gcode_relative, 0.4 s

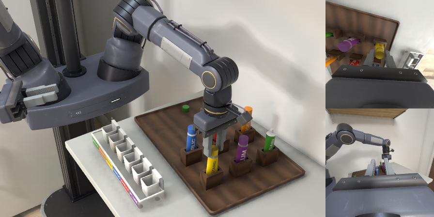R 418 -213 317, 42 90 15, 91 -42 0, 26. L 632 119 135, 0 0 -100, 3 -100 0, 32. Base. Camera 1215 -418 782, -70 45 -55, 55 83 -2

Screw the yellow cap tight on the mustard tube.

T2 G91 G1 X-0.4 Y0.3 Z-0.1 A0.0 B0.0 C0.5 S24.5
